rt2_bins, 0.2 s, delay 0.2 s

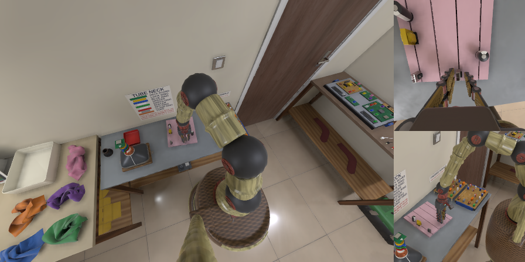R 499 162 51, 0 0 -100, -5 -100 0, 27. Camera 42 179 1001, 47 -11 -88, -22 -97 0

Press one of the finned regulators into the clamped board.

0 128 128 126 128 128 128 255
